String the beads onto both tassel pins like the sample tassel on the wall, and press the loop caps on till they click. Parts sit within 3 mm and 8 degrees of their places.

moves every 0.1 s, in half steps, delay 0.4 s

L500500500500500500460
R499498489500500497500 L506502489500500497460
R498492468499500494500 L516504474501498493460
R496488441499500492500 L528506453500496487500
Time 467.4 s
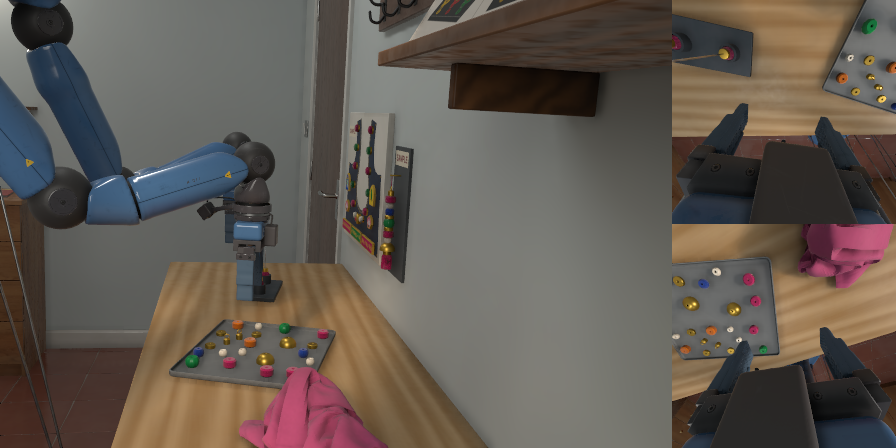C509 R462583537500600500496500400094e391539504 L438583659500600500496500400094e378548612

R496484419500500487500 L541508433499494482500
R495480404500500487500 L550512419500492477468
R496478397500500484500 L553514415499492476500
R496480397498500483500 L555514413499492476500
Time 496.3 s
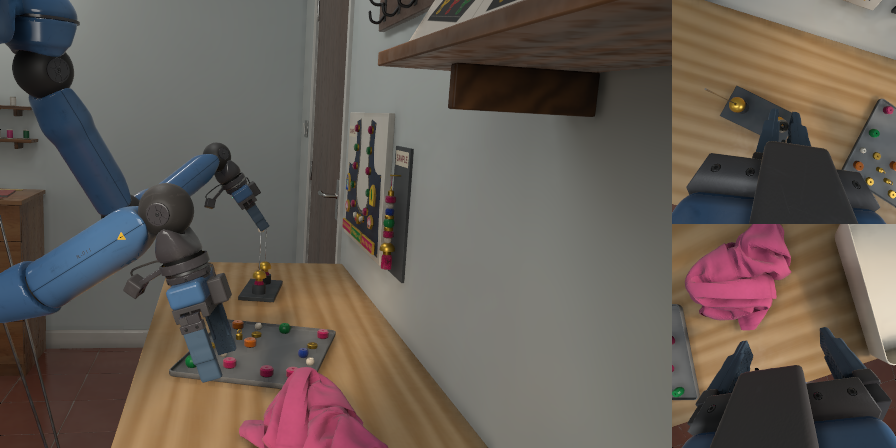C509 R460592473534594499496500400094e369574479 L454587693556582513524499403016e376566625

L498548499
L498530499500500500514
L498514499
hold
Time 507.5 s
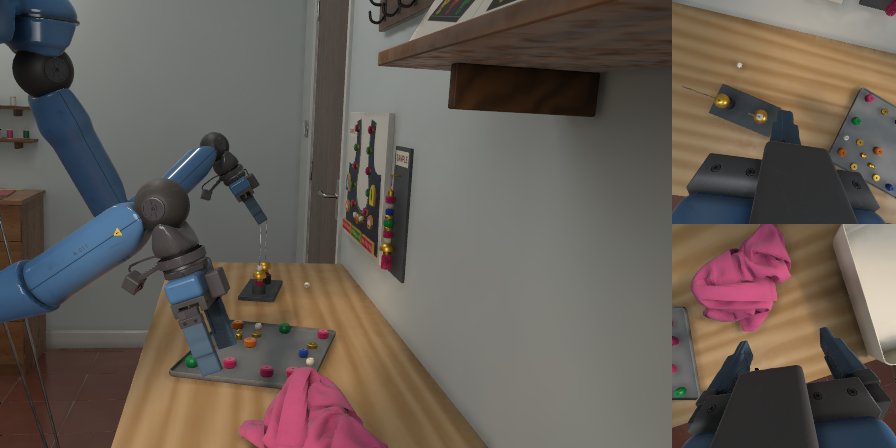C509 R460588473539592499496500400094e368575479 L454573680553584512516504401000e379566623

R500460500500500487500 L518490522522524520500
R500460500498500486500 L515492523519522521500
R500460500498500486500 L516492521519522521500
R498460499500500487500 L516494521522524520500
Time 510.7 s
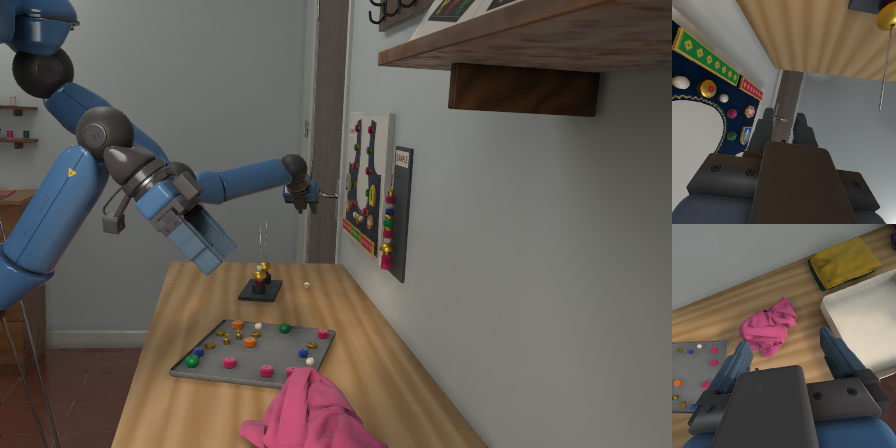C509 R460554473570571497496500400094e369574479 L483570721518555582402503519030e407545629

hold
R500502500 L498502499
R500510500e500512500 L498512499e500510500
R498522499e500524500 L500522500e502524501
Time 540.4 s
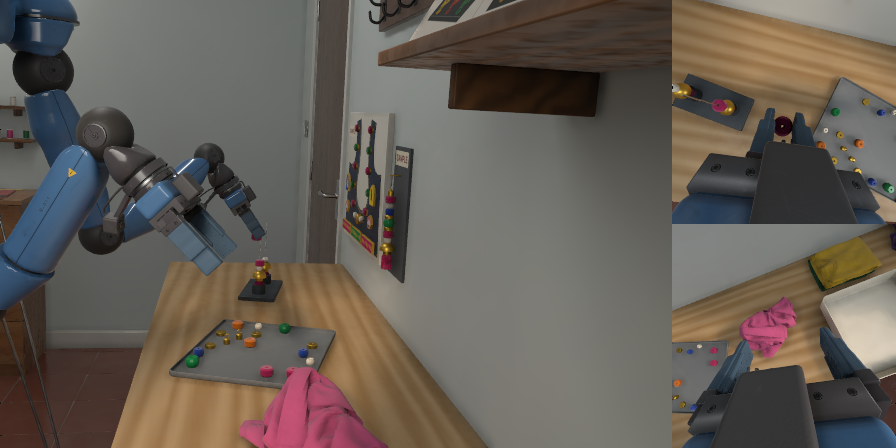C509 R460554473570571497496500400094e369575479 L455577668556582510518500402026e373571614

L502496607502496501500
L502502607
L501502604501496498500
L500502595501496498500
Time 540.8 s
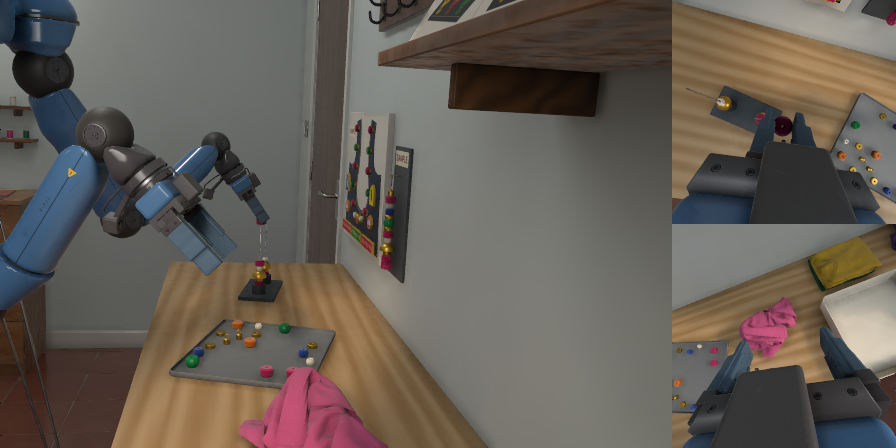C509 R460554473570571497496500400094e369575479 L455573691556582512521499402026e379563629

L501502572
L501502547
L500500523
L501498506
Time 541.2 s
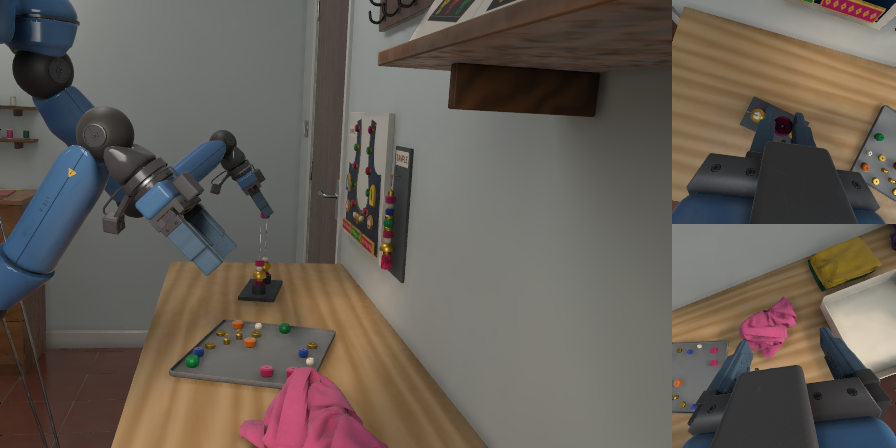C509 R460554473570571497496500400094e369575479 L455573714556582513524499403026e382552643

L501500498500498500500
hold
hold
L498512499
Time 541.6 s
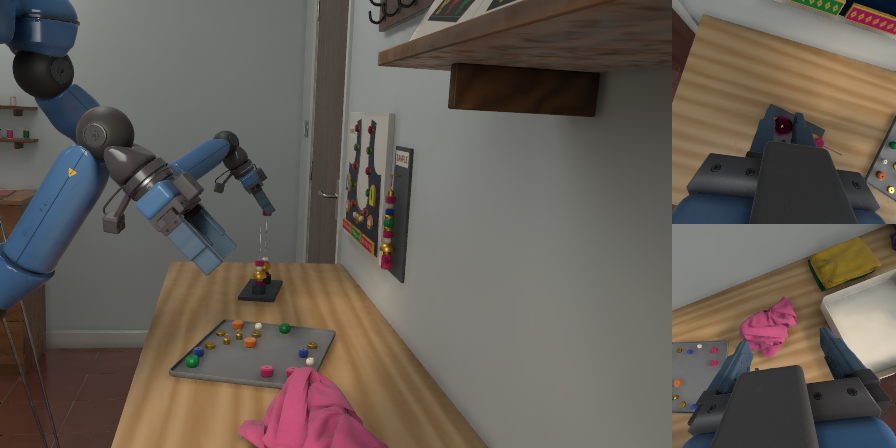C509 R460554473570571497496500400094e369575479 L455573721556582514524500403026e383548647

L497522497
L498524499
L500524500
L500536500
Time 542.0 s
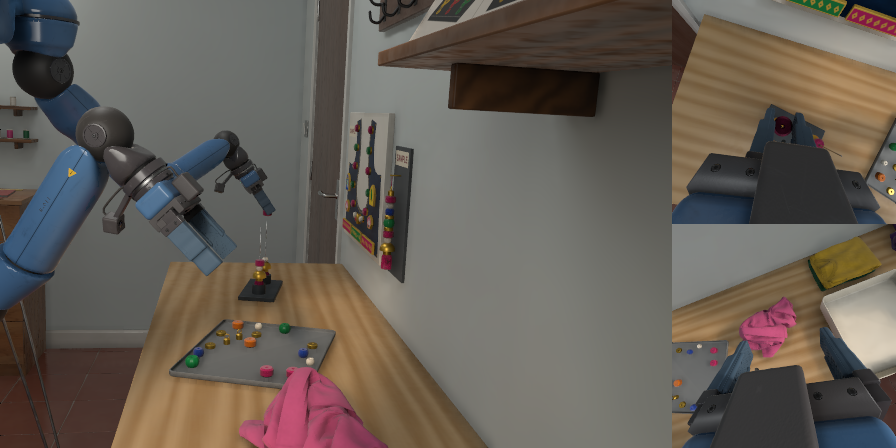C509 R460554473570571497496500400094e369575479 L455574721555582514525500403026e383549647

L500554500
L498570499
L498580499
L500576500
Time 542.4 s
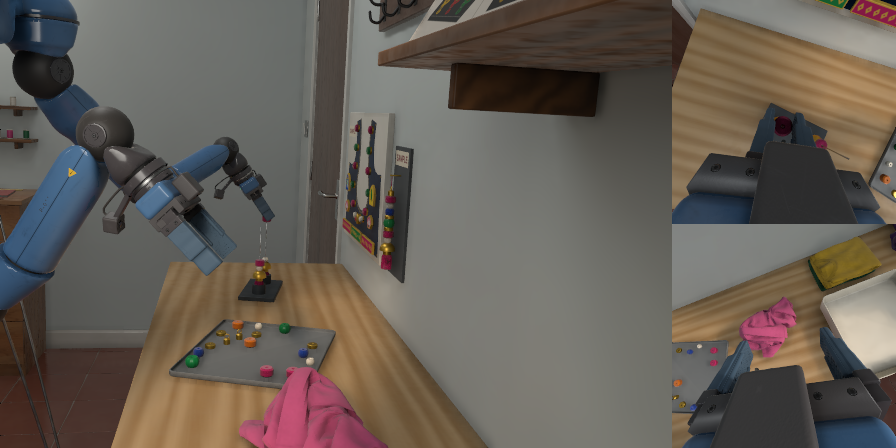C509 R460554473570571497496500400094e369575479 L455580721555582514525500403026e382550645

L500562500
L498544499
L498528499502500501513
L500514500
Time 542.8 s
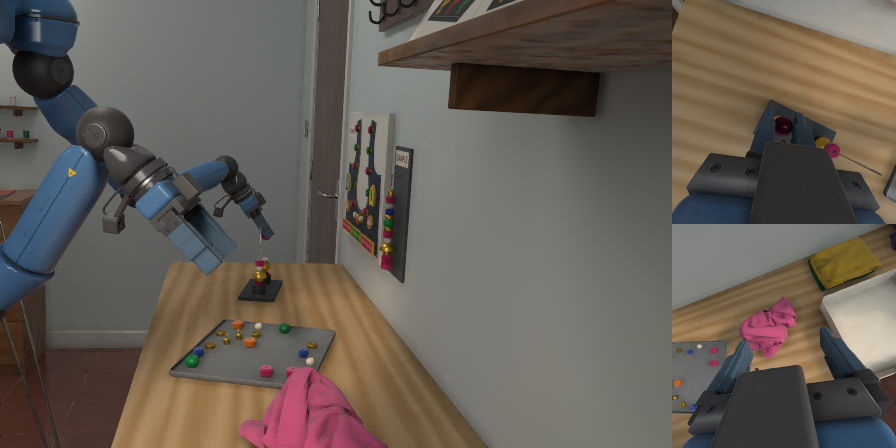C509 R460554473570571497496500400094e369575479 L455596720555582514525499403026e381552644

L500504500500500500500
hold
hold
hold
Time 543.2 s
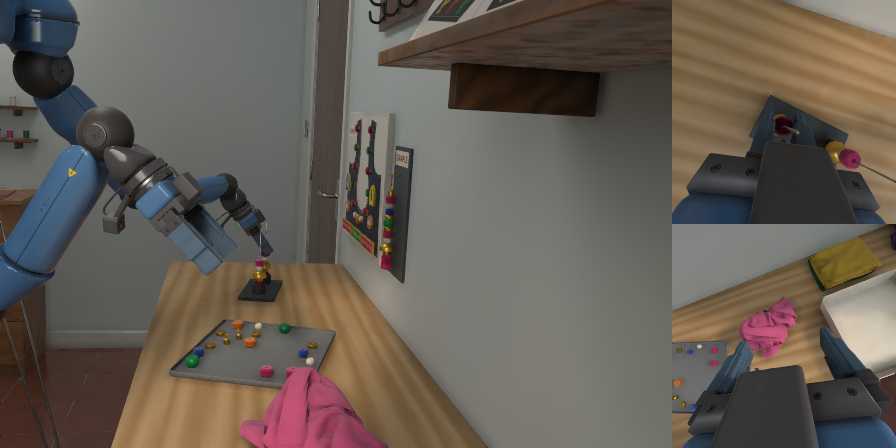C509 R460554473570571497496500400094e369575479 L455605720555582514525500403026e381552644

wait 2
L481496495
L459492487
L436490474
L426488461500500500496
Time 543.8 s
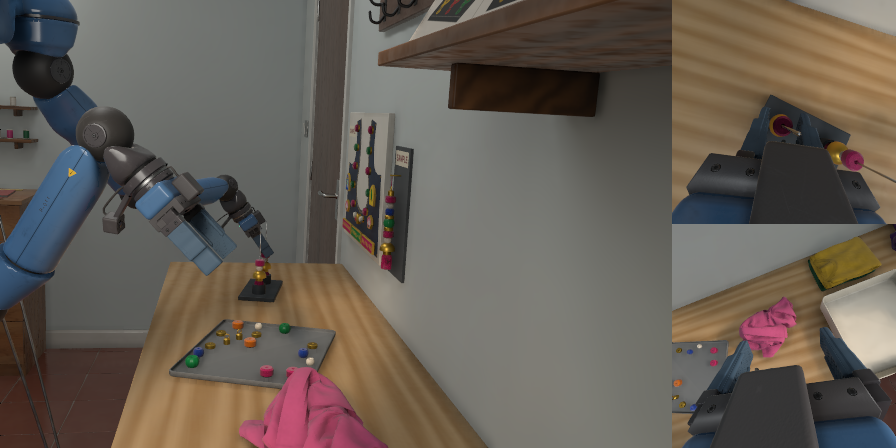C509 R460554473570571497496500400094e369575479 L455605720555582514525500403039e381552644

L446496433
L475504410
L503512397500502500500
L517514396
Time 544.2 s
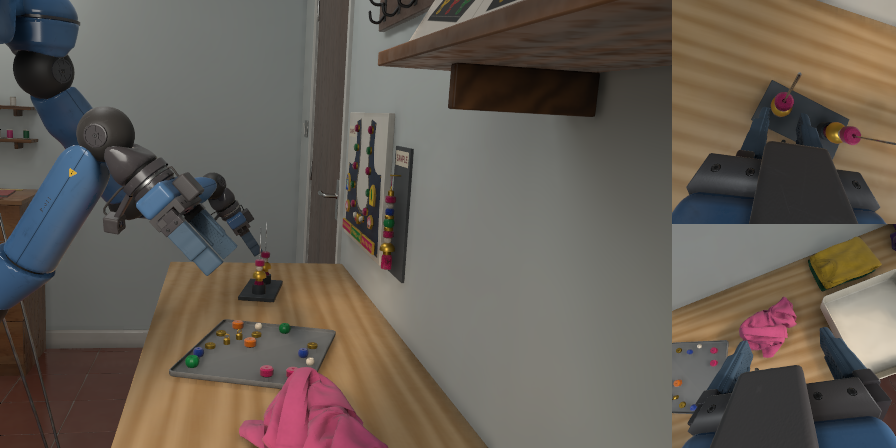C509 R460554473570571497496500400094e369575479 L441602714555582515525500403039e373561636

L523516395
L522516397498502499500
L519514397
L520514395
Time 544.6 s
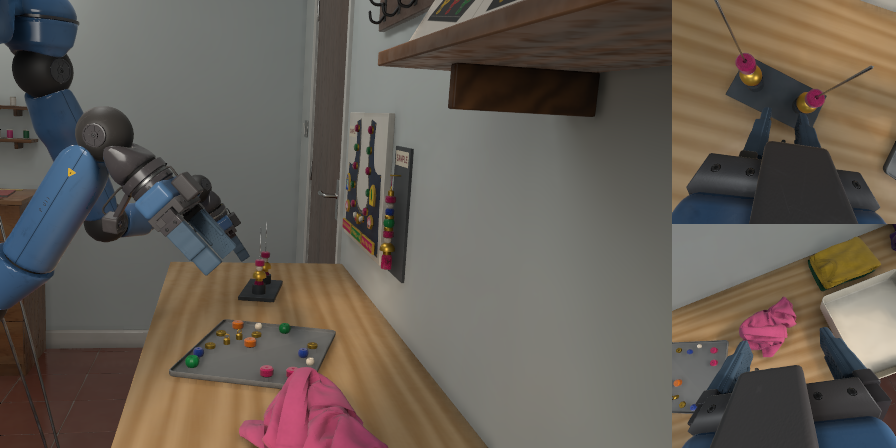C509 R460554473570571497496500400094e369575479 L442605691555582514524501403035e367571619

L522514397500502500500
L522514397
L522514397
L522514397
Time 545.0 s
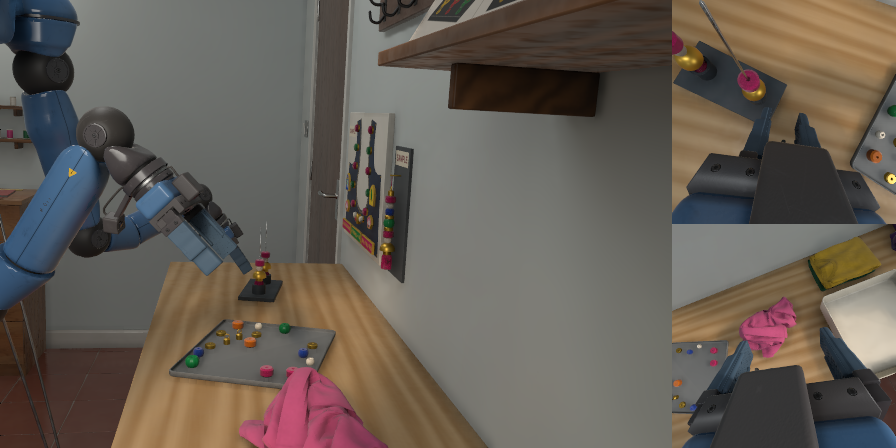C509 R460554473570571497496500400094e369575479 L446608671555582514524500403035e362576604

L519514397498502499500
L519514397
L520514398500502500500
L520514398
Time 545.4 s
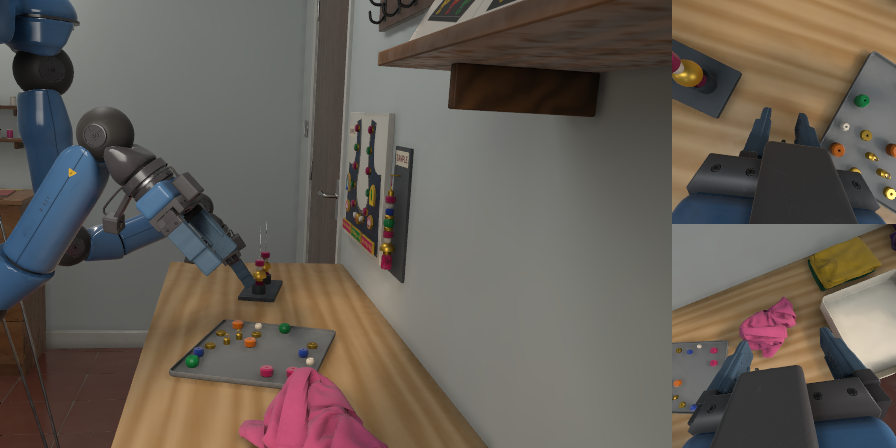C509 R460554473570571497496500400094e369575479 L451611648555582514523501403035e355578594

L521514401
L519514410
L514510432498502499500
L508506455
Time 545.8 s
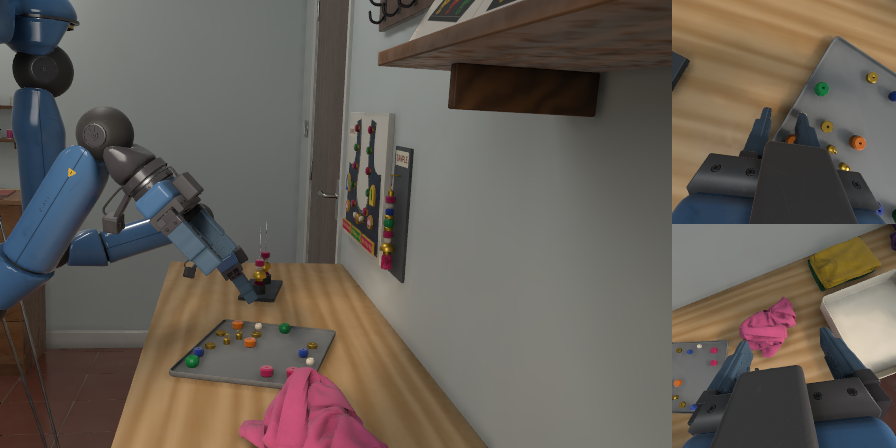C509 R460554473570571497496500400094e369575479 L455615623556582513522501403035e349578589

L503502477
hold
hold
hold
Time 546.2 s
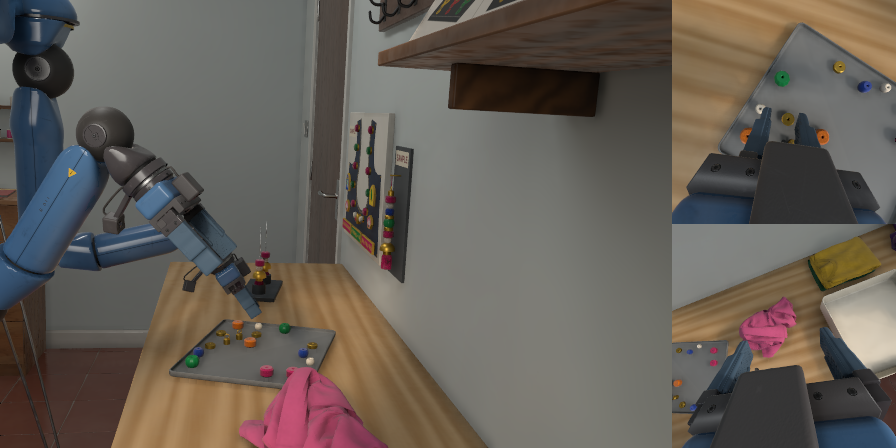C509 R460554473570571497496500400094e369575479 L458616610556582513522500402035e347578589

hold
L510512503
L519524505
L516534503
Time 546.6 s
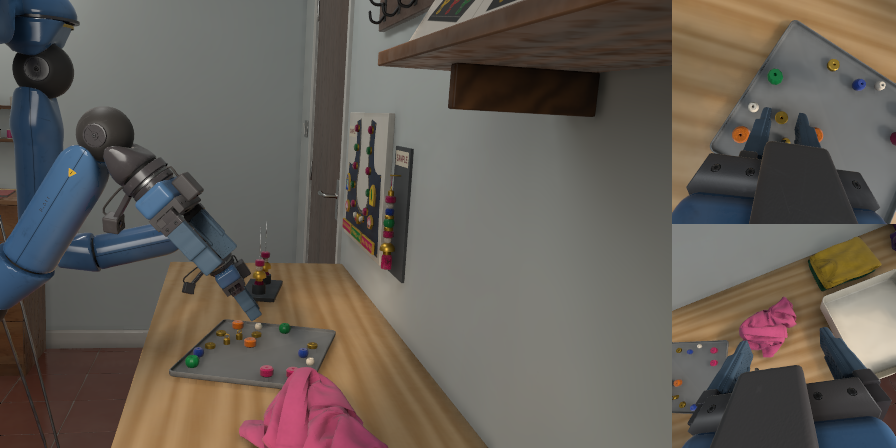C509 R460554473570571497496500400094e369575479 L458616609556582512521500402035e347578589

L509540502
L502534501
L500522500500500500465
L498512499
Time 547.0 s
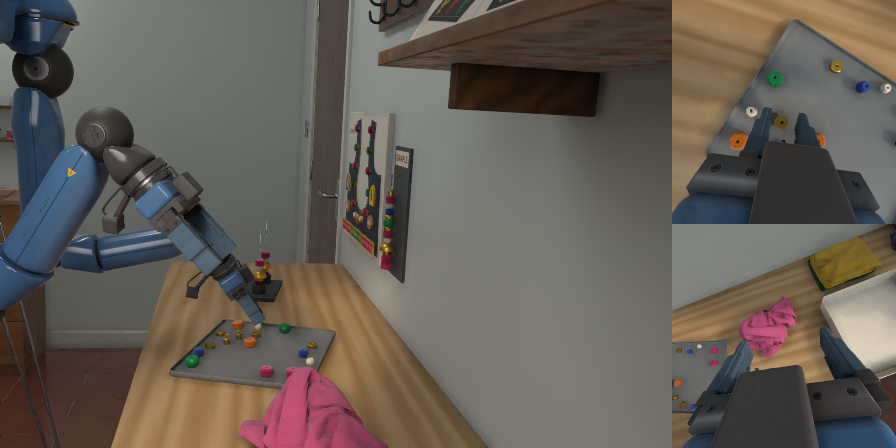C509 R460554473570571497496500400094e369575479 L461621610556582512521500402035e349578589

hold
hold
L500500500
hold
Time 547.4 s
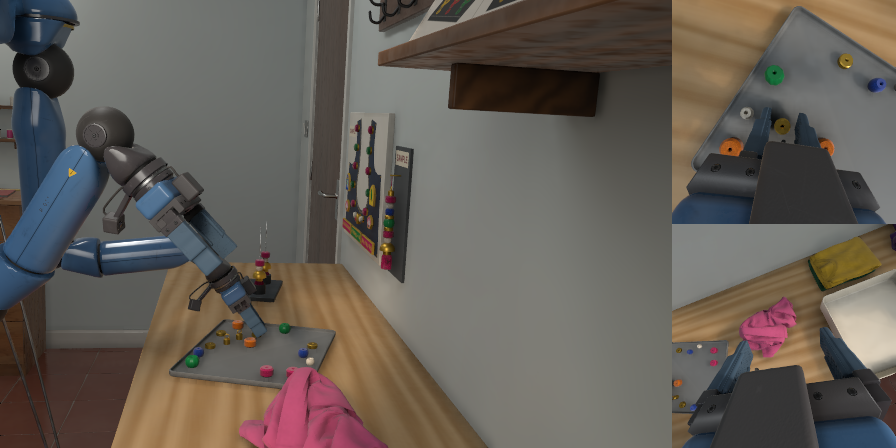C509 R460554473570571497496500400094e369575479 L461627610556582512521500402035e350578589

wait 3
L500478500
L499456504
L498436522
L496424543
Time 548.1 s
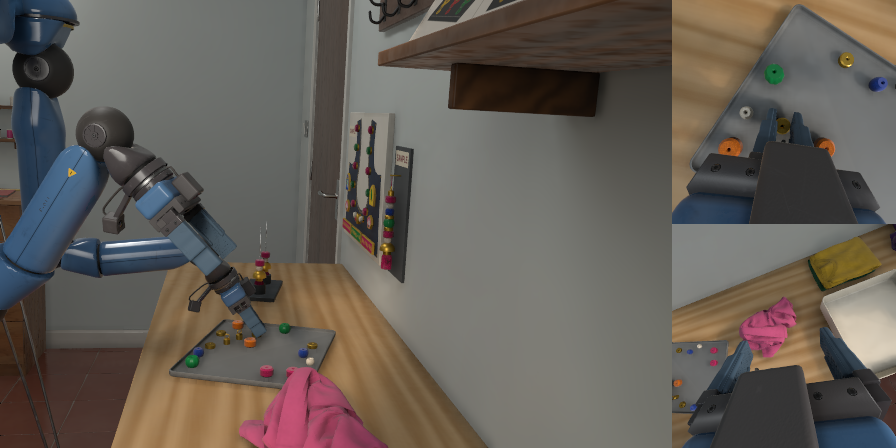C509 R460554473570571497496500400094e369575479 L461627610556582512521500402021e350578589

L495428567
L492438586
L492444593502498501500
L493444595
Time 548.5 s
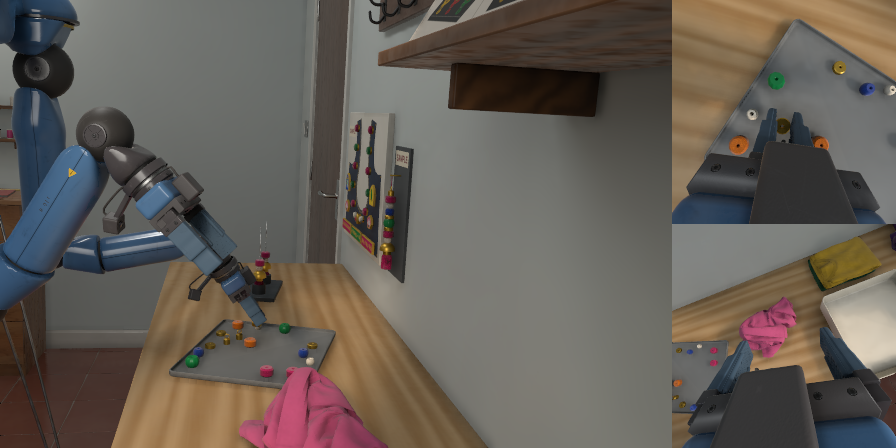C509 R460554473570571497496500400094e369575479 L461616613556582512521500402021e351578590

L493444595500498500500
L492442593500498500500
L492444593
L492444593500498500500
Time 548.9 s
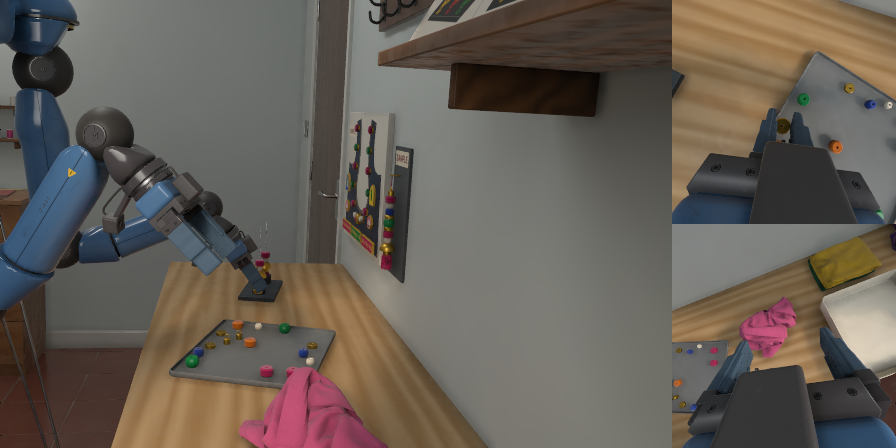C509 R460554473570571497496500400094e369575479 L459603632556582513522500402021e358577594

L492444593
L490444595
L490444595502498501500
L492450596
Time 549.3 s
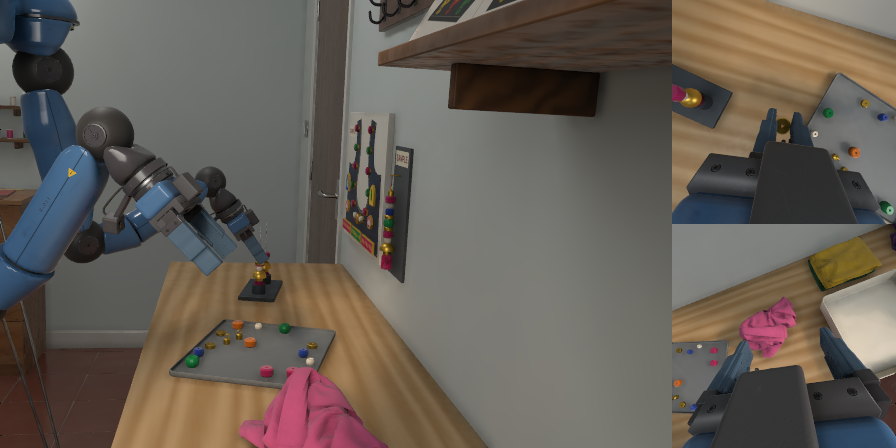C509 R460554473570571497496500400094e369575479 L458590653556582513523500403021e367575603

L492462596500498500500
L491476591
L492490573
L495498550
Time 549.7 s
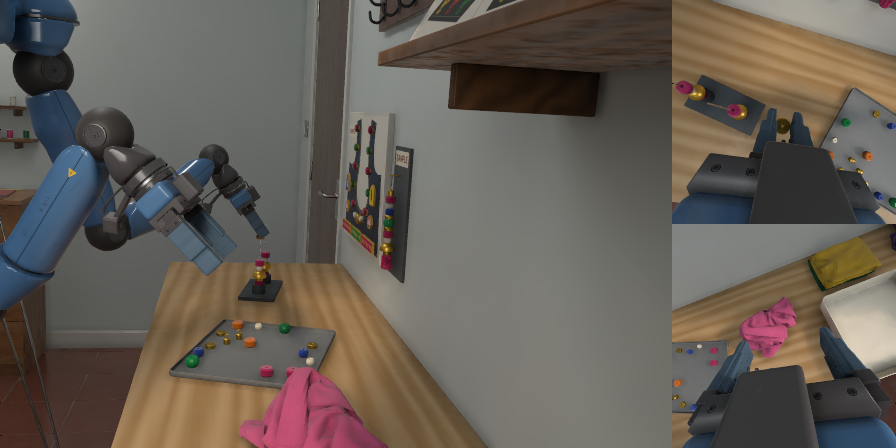C509 R460554473570571497496500400094e369575479 L455577676555582514524500403021e376569618

L497502523
L499500504
hold
hold
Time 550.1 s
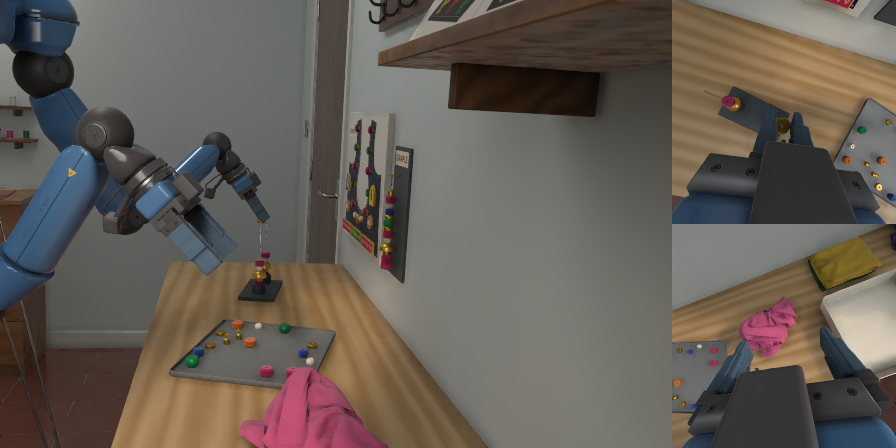C509 R460554473570571497496500400094e369575479 L454574692555582513524500403021e379563628

L498512499
L497522500
L499528502
L500532500
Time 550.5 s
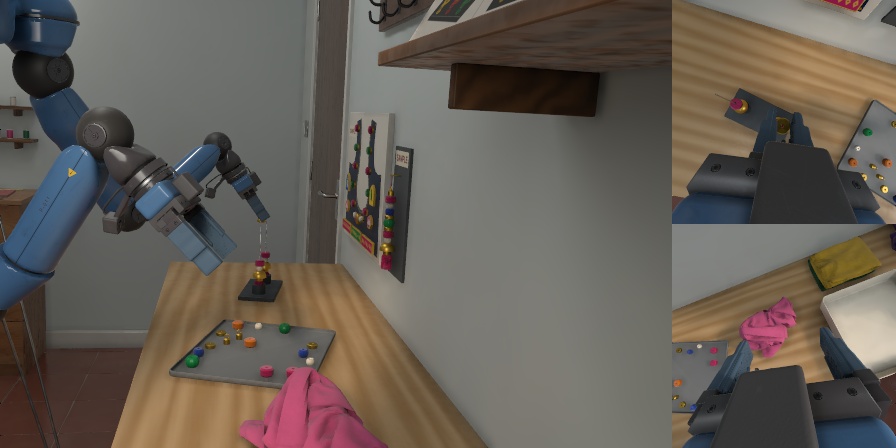C509 R460554473570571497496500400094e369575479 L454574693555582514524500403021e379563629

L498550499
L498570499
L500578500
L500572500
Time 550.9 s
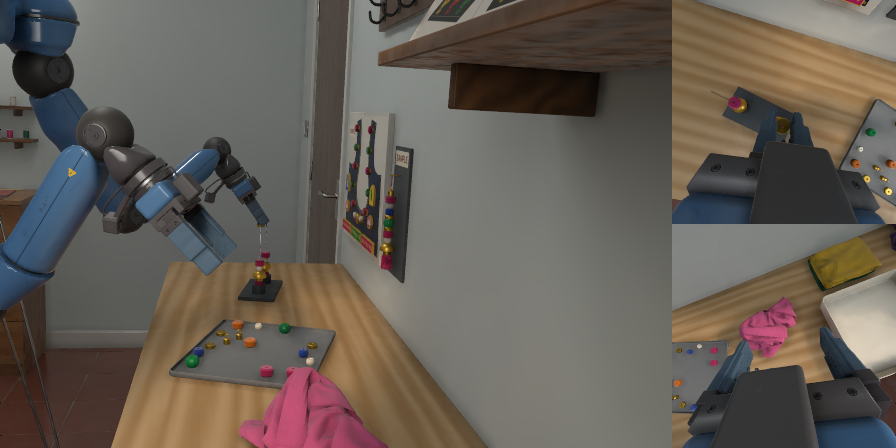C509 R460554473570571497496500400094e369575479 L454579693555582514524500403021e377565627

L498554499
L498534499500498500514
L498516499
hold
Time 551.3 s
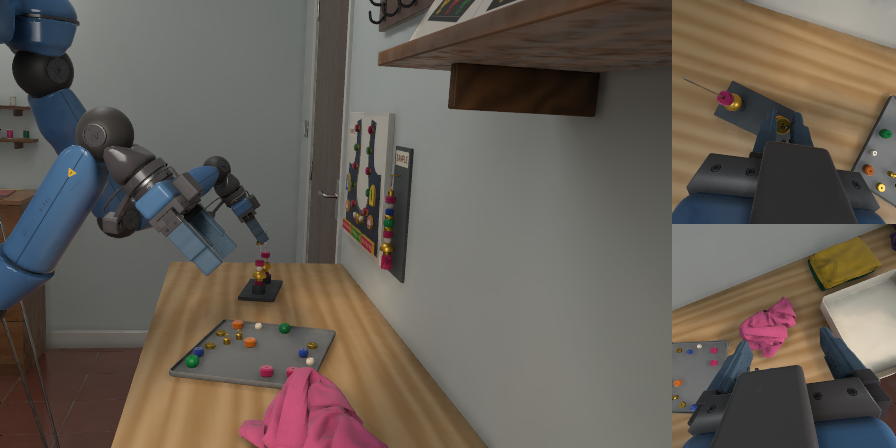C509 R460554473570571497496500400094e369575479 L454596693555582514524500403021e374567623

hold
hold
hold
hold
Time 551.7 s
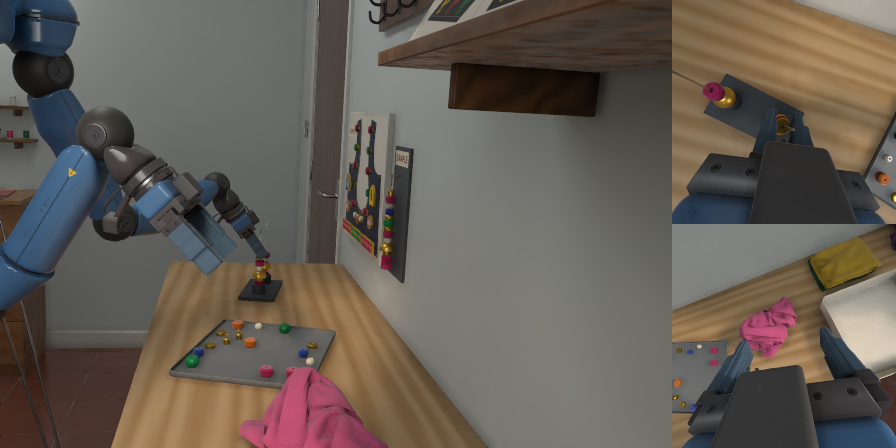C509 R460554473570571497496500400094e369575479 L454601693555582514525500403026e374568622

hold
L483498496
L462498490
L438502478
L425504465500502500500
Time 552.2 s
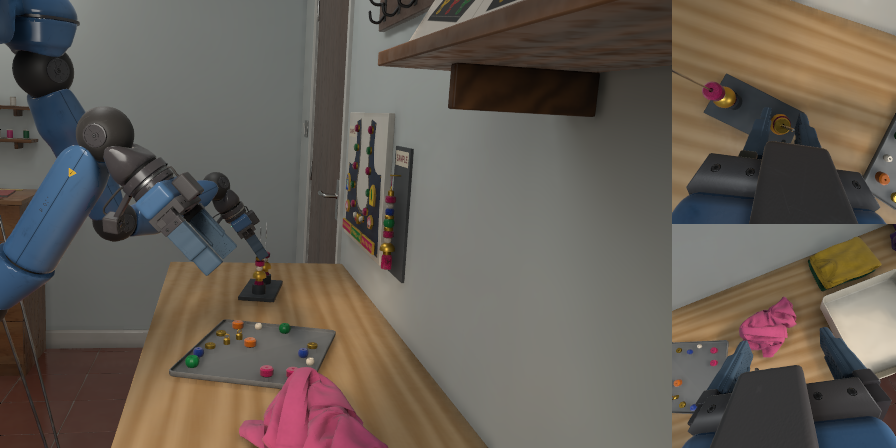C509 R460554473570571497496500400094e369575479 L454601693555582514525500403035e374568622

L437508441
L458514418500504500500
L481518405
L498520401500504500500
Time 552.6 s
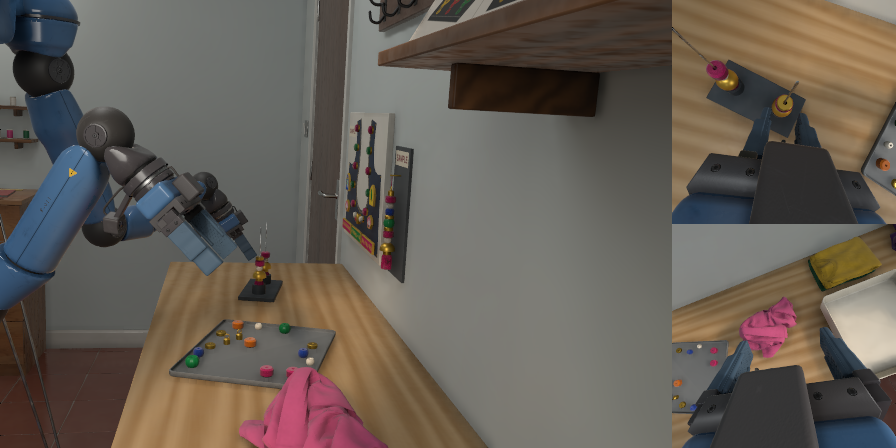C509 R460554473570571497496500400094e369575479 L441601688555582514525500403035e366572615

L505520398500504500500
L503520400500504500500
L502520402500504500500
L502520399498504499500
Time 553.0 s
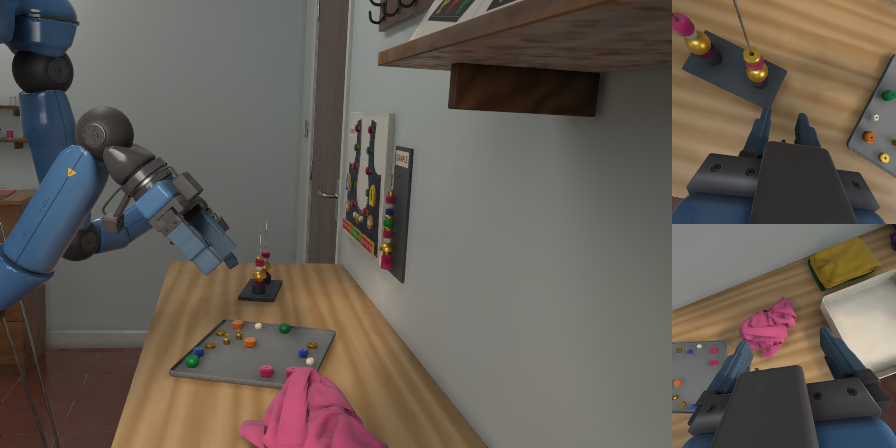C509 R460554473570571497496500400094e369575479 L436604669556582513522500403035e357577600

L502520399498504499500
L503520400500506500500
L505520398
L503520400498504499500
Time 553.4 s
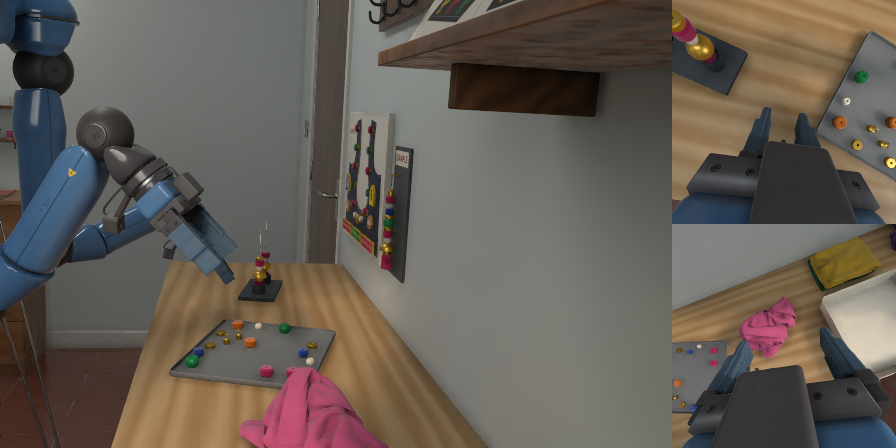C509 R460554473570571497496500400094e369575479 L437609646556582512520500402035e346578587

L503520407498504499500
L504516416500504500500
L501512434500504500500
L501508457
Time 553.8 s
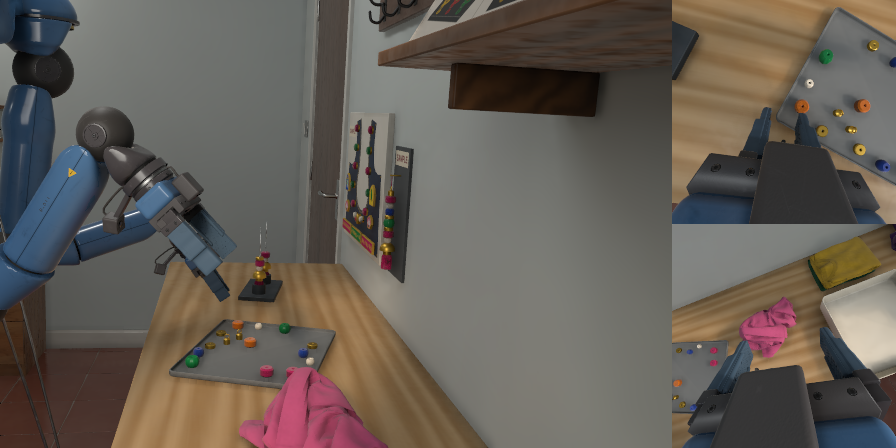C509 R460554473570571497496500400094e369575479 L437614622556582510516500401035e334576582

L502504478
hold
hold
hold
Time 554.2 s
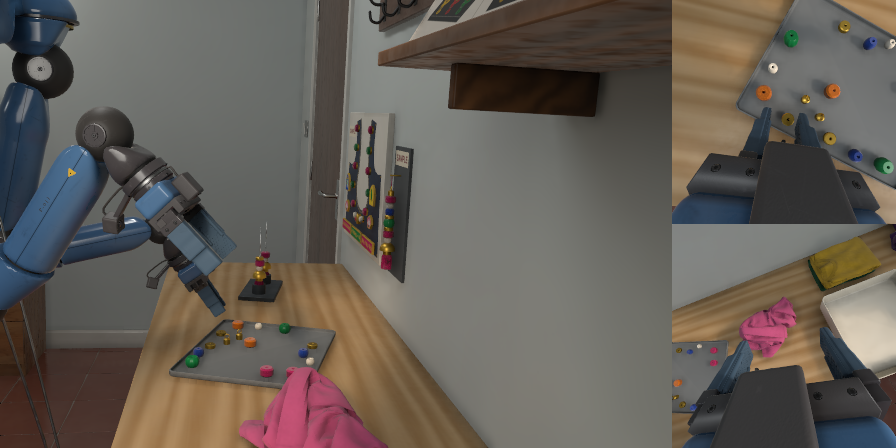C509 R460554473570571497496500400094e369575479 L438616609557582509515501401035e328575583

L510512500
L519526502
L516534503
L507538501
L503534500
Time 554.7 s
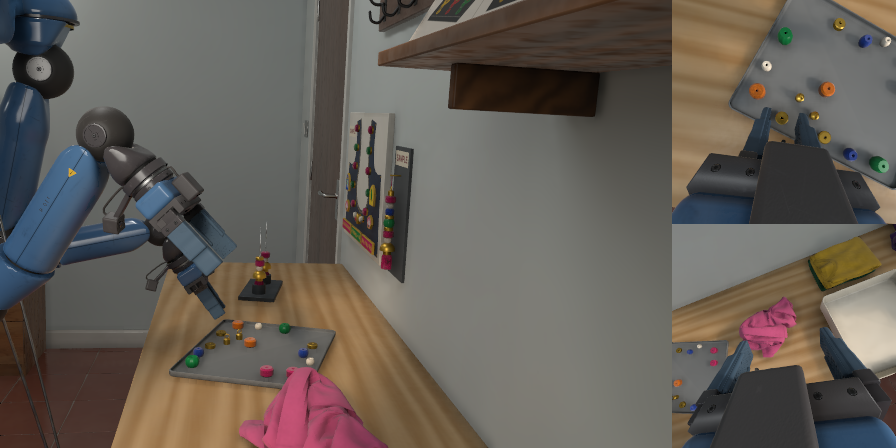C509 R460554473570571497496500400094e369575479 L438617609557582509515501401035e328576584

L500522500500500500465
L498510499
L498504499
L500502500
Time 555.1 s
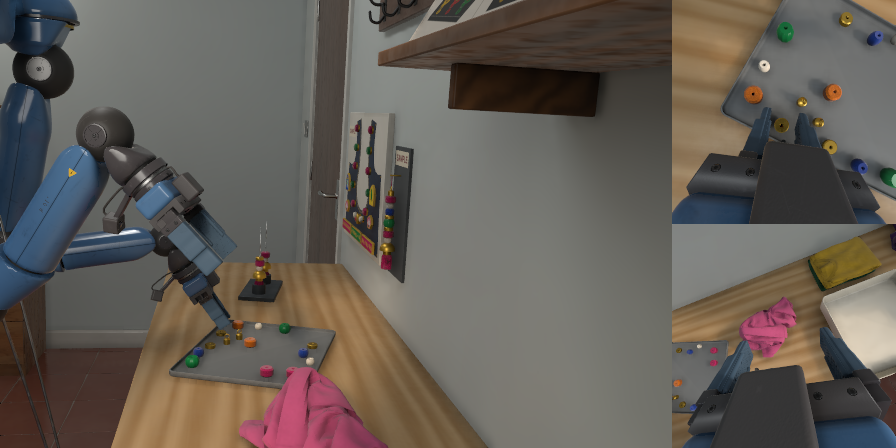C509 R460554473570571497496500400094e369575479 L441625609556582509515500401035e330576585

hold
hold
hold
hold
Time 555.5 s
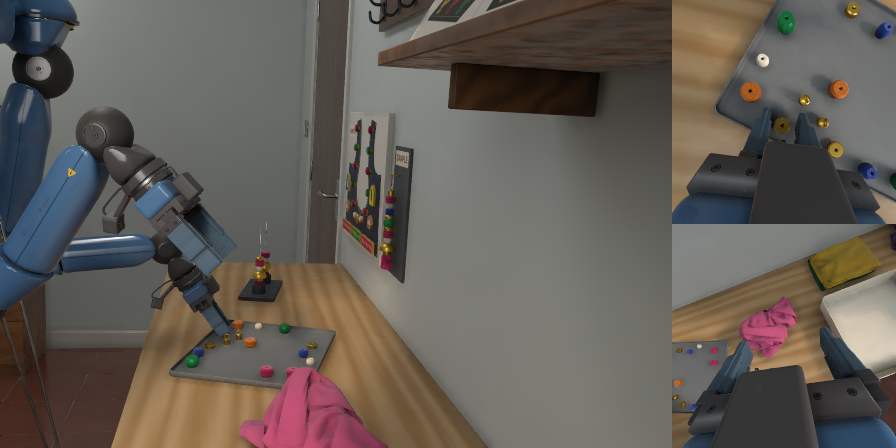C509 R460554473570571497496500400094e369575479 L441627609556582509515500401022e330576585

hold
L500480500
L500458503
L502440517
L504428537
L507430562500498500500
